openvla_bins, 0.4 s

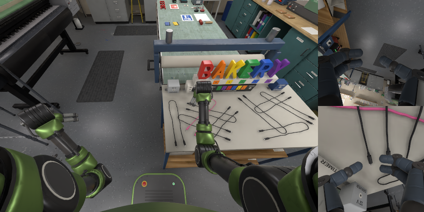R 246 -32 876, -10 53 84, -43 74 -52, 32, tips 0 -25 130, 12 24 131, -12 24 131. L -482 73 663, 11 10 99, -98 20 9, 31, tips 0 25 130, 12 -24 131, -12 -24 131. Base. Head 0 55. Camera 750, 0 -57 -82

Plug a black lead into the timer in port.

125 128 134 127 125 122 65 128 128 128 128 128 128 128 128 128 128 128 128 128 128 128 64 128 128 128 128 128 128 128 128 128 128 128 128 128 128
